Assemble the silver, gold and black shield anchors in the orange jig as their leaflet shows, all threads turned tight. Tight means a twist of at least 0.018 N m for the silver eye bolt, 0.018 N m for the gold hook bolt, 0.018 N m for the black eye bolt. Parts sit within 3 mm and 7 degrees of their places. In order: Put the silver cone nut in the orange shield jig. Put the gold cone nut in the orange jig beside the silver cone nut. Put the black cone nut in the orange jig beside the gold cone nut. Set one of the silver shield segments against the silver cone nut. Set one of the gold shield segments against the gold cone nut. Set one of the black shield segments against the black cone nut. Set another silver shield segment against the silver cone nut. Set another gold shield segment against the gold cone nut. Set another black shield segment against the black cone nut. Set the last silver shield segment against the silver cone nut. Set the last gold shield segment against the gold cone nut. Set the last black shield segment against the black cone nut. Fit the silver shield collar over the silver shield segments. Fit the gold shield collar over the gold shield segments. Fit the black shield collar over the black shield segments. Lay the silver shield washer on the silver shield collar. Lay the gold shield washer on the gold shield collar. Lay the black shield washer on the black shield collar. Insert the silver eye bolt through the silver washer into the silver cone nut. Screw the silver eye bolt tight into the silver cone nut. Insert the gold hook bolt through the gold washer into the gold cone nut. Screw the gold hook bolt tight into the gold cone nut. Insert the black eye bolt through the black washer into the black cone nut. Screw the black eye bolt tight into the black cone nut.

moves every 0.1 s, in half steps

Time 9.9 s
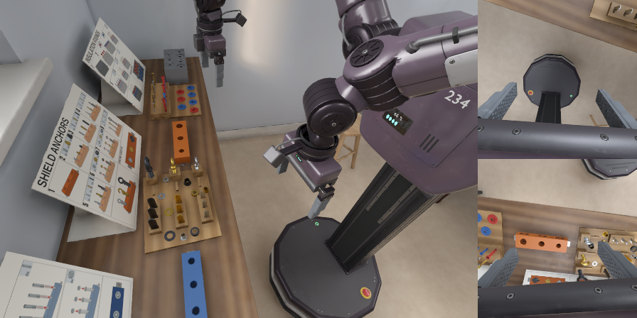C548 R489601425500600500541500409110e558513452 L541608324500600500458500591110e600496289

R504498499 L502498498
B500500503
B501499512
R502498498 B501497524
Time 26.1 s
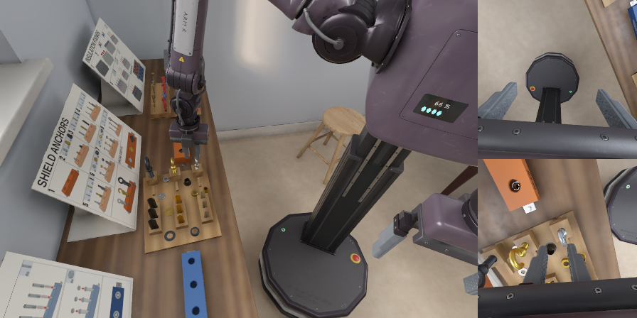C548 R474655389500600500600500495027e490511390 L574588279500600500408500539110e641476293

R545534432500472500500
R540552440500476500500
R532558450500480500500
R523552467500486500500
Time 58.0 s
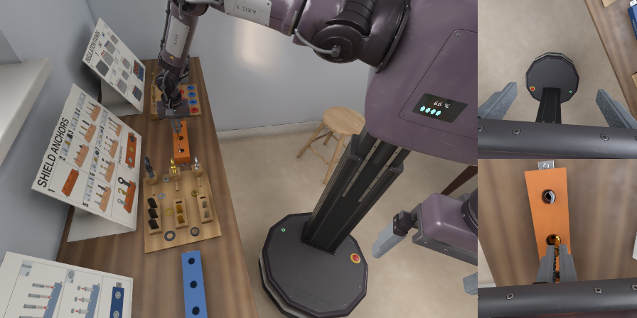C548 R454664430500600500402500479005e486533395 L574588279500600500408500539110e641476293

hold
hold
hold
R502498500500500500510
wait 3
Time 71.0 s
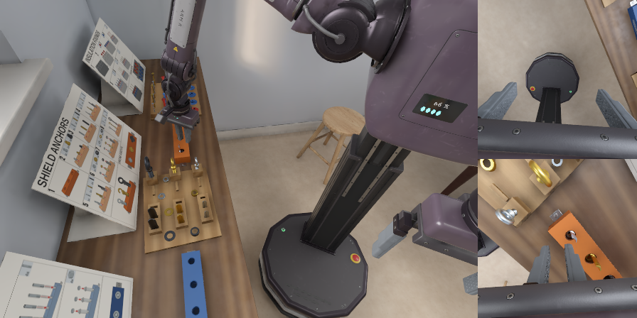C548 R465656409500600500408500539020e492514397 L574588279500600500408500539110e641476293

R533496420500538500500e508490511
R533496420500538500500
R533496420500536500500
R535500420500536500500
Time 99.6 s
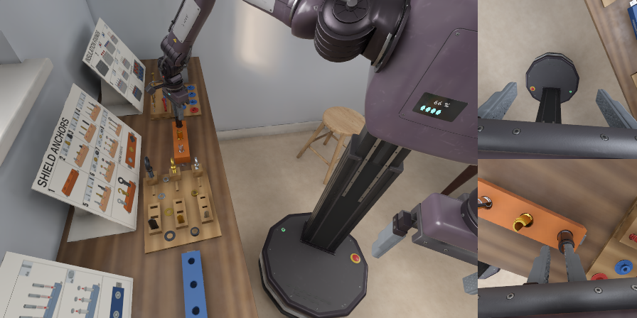C548 R454659444500600499434501575020e497530414 L574588279500600500408500539110e641476293

R527484429500510500500
R532488412500512500500
R535492408500512500500
R535494406500512500500
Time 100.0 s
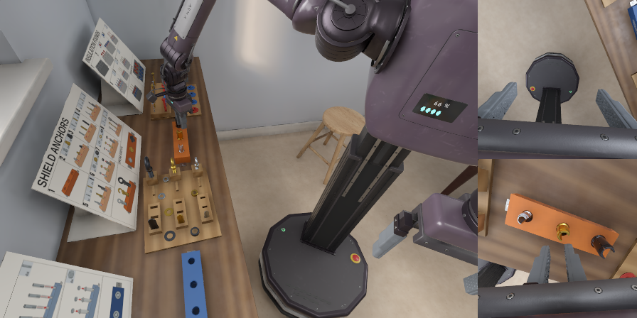C548 R459657429500600500439500579020e500521416 L574588279500600500408500539110e641476293

R535494404500512500500
R535492404500512500500e507492505
R535492404498514500500e505500507
R535494404498514500500e500506502
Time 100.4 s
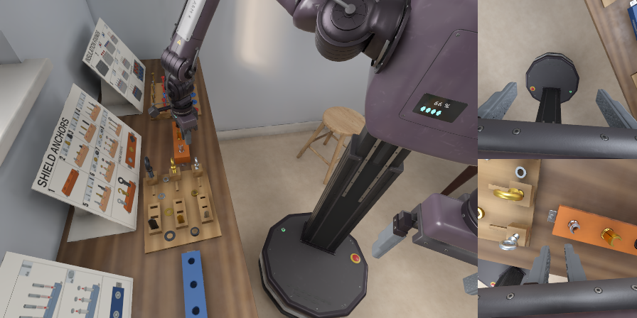C548 R468655405500600500448500585020e502518417 L574588279500600500408500539110e641476293

R535496404500512500500
R535498404500512500500
R535500406500514500500
R535504406500514500500
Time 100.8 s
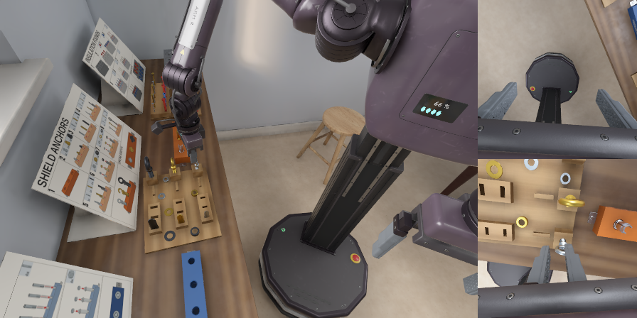C548 R475655384499600500457500590020e500521415 L574588279500600500408500539110e641476293

R535508404500512500500
R535510404498512500500
R535510406498512498500
R535512408500512498500
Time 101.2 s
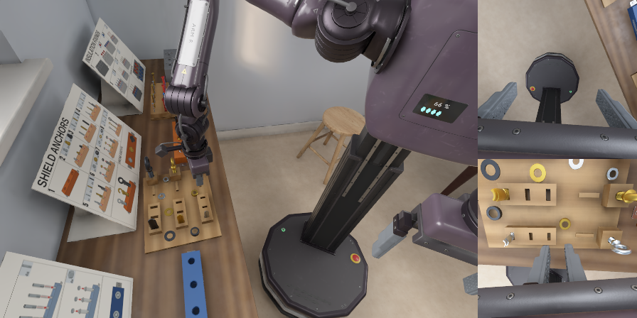C548 R482657363500600499466501594020e494529410 L574588279500600500408500539110e641476293

R535514408500512500500
R528516424500510502500
R521520445500508500500
R515516468
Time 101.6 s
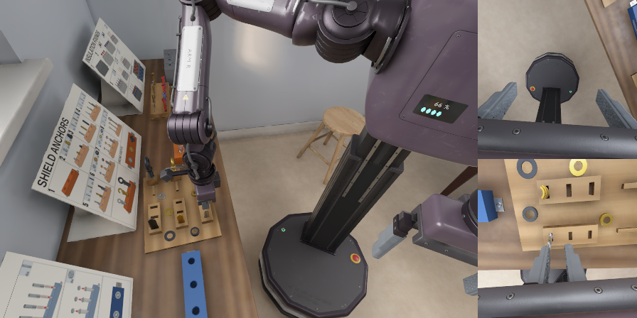C548 R488661346500600500473500596020e488539400 L574588279500600500408500539110e641476293

R508510487500502500500
hold
R502500502
hold
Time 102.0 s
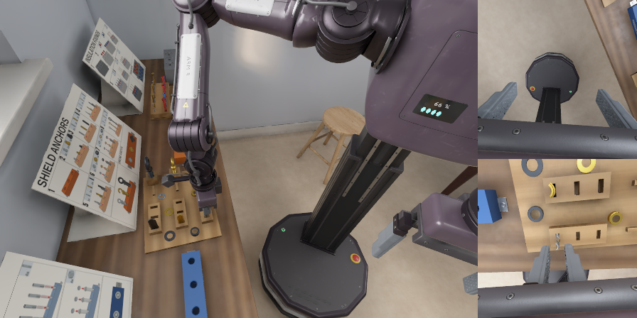C548 R489663345500600500474500597020e487541399 L574588279500600500408500539110e641476293

hold
R502504500
R502510500
R502516500
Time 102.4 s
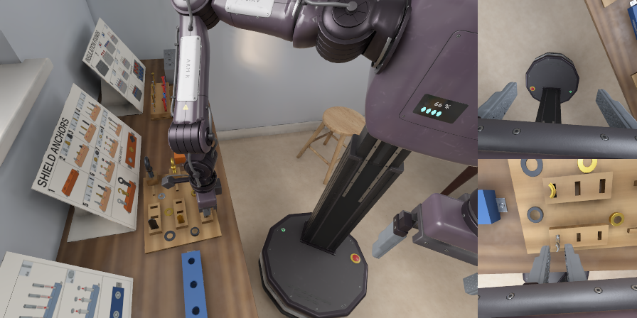C548 R489665344500600500474500597020e487542398 L574588279500600500408500539110e641476293

R502520500
R502514502
R502506500
hold
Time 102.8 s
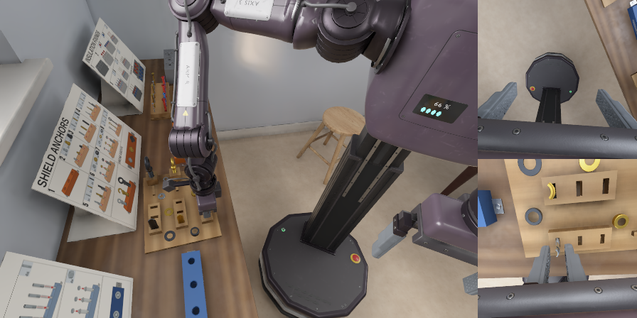C548 R489668344500600500474500597020e486543396 L574588279500600500408500539110e641476293

hold
R502498500500500502480
hold
hold
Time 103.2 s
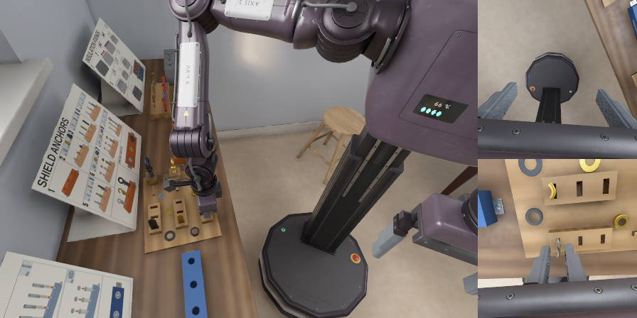C548 R489668344500600500474500597015e486544396 L574588279500600500408500539110e641476293

hold
hold
hold
R502496502
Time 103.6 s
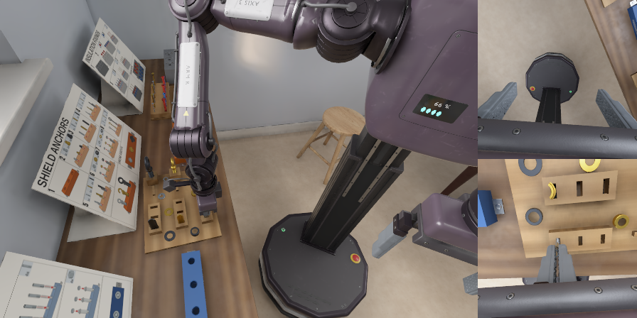C548 R489668344500600500474500597003e486544396 L574588279500600500408500539110e641476293

R502494502
R502490500
R504478501
R504464501
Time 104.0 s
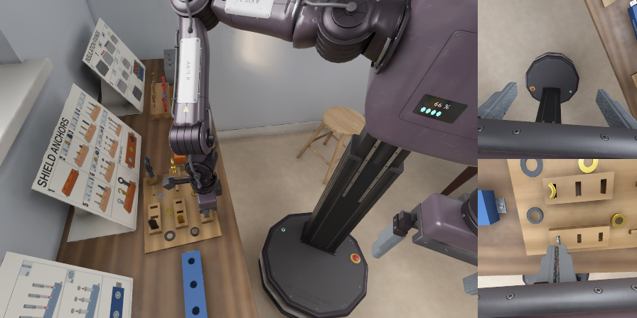C548 R489664344500600500474500597003e486542397 L574588279500600500408500539110e641476293

R502448502
R499438508500502498500
R494440525500506498500
R485448544500510500500e527464545
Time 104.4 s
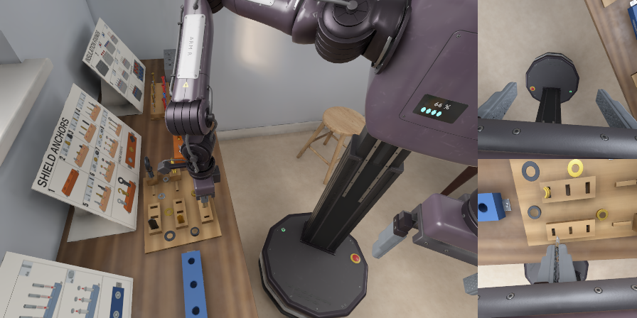C548 R487652348500600500477500597003e490535404 L574588279500600500408500539110e641476293

R475462567500516500500e536462552
R469476582500520500500e539460549
R467482594500520500500e541458545
R465482596500522500500e541460537
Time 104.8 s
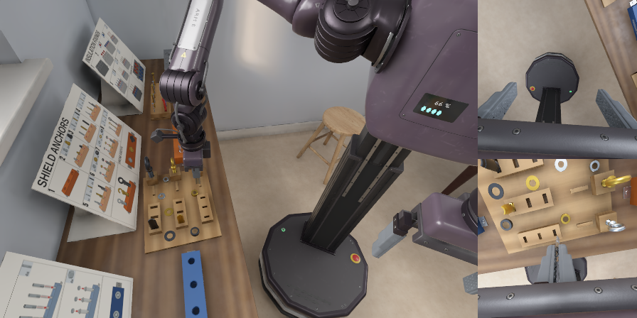C548 R480646366500600500491500600003e499526415 L574588279500600500408500539110e641476293

R465484594500522500500e539466533
R465484594500522500500
R465484594500522502500
R465488596500522502500
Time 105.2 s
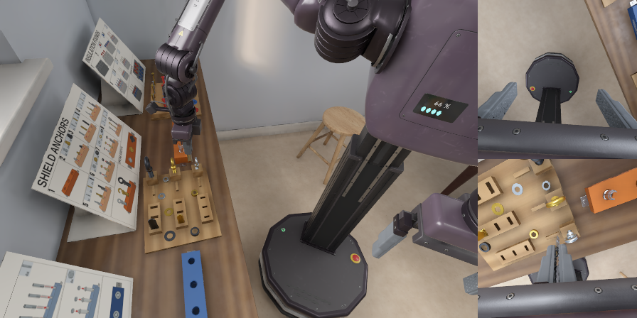C548 R472644387500600500508500600003e507519422 L574588279500600500408500539110e641476293

R464490598500522500500
R465492596500522500500e516496513
R465494590500520500500e511502510
R468500584502518500500e501506504
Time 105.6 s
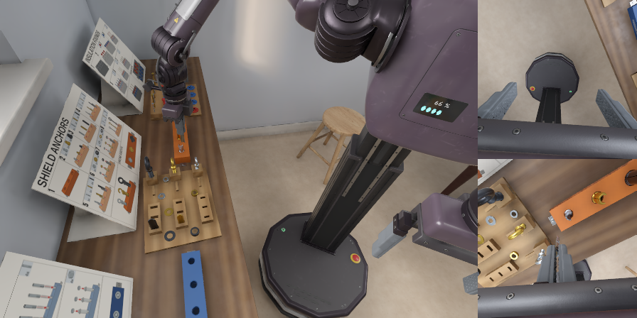C548 R463643407500600499524501597003e511517425 L574588279500600500408500539110e641476293

R477516567502514500500
R485532542500510502500
R495548521500506502500
R499556508
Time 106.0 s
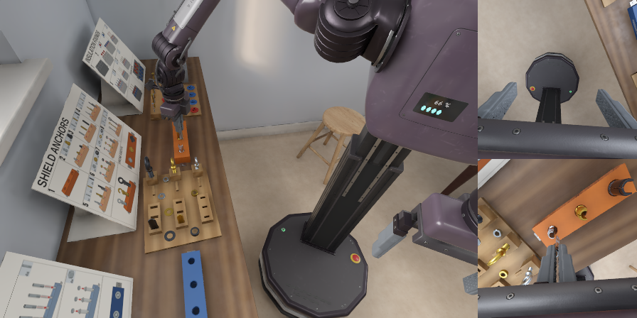C548 R460651415500600499531501595003e509521424 L574588279500600500408500539110e641476293

R502554500
R502544500
R502526500
R504510501
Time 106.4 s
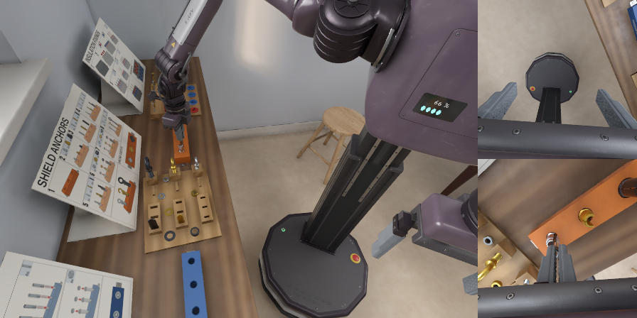C548 R460660415500600500531500595003e504527421 L574588279500600500408500539110e641476293

hold
hold
hold
hold
R502500500
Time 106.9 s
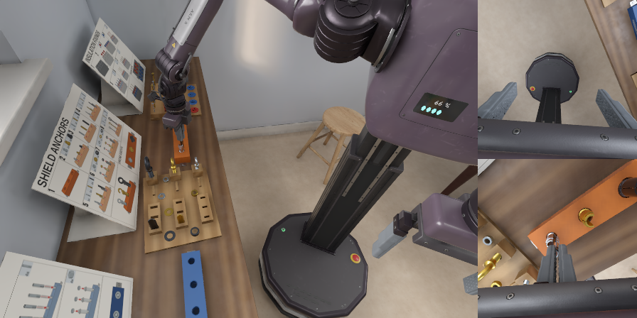C548 R460660415500600500531501595003e503527421 L574588279500600500408500539110e641476293

R500500498
R501500496
R501502496
R500508498
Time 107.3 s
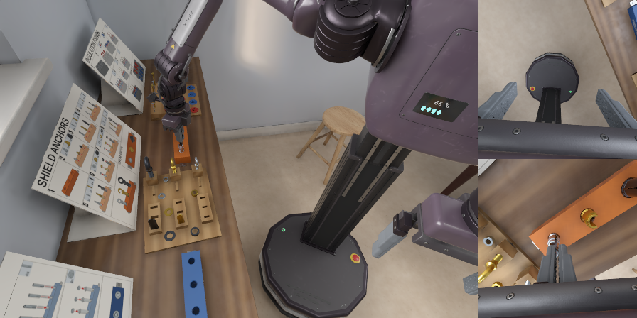C548 R460660414500600500531501595003e503528421 L574588279500600500408500539110e641476293

R500512500
R502514500
R502514500
R502510500
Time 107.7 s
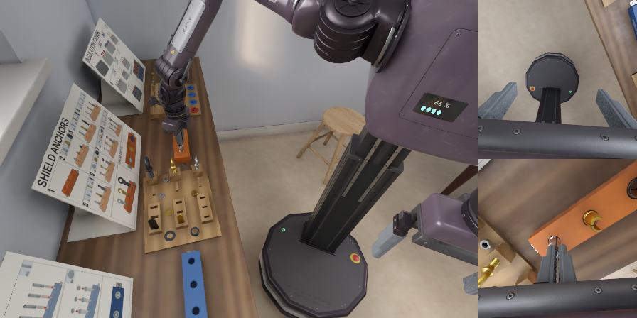C548 R459664414500600499531501595003e501530419 L574588279500600500408500539110e641476293

R504504501
R504502501
hold
R502498500
hold
R502498500500500500512
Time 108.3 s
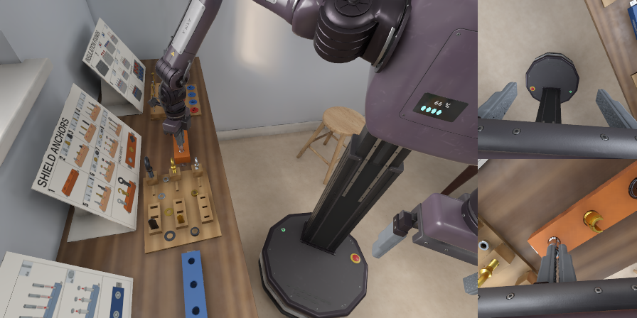C548 R459665414500600500531500595003e501530419 L574588279500600500408500539110e641476293

hold
hold
hold
hold
hold
